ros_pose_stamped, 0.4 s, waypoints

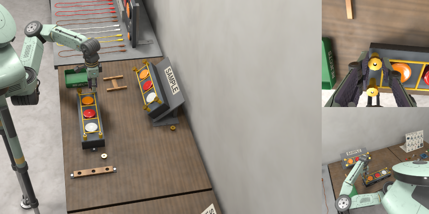R 552 -29 101, -1 0 -100, -28 -96 0, 23. Base. Camera -49 -1414 1423, 43 58 -70, 83 -55 6
pose: {position: {x: 0.5516, y: -0.0287, z: 0.1014}, orientation: {x: -0.990, y: 0.139, z: 0.003, w: 0.000}}
gripper: {position: 0.0235}
base: {forward: 0.0000, left: 0.0000, turn_left: 0.000}

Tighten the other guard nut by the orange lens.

pose: {position: {x: 0.5515, y: -0.0287, z: 0.1014}, orientation: {x: -0.804, y: 0.594, z: 0.003, w: -0.003}}
gripper: {position: 0.0157}
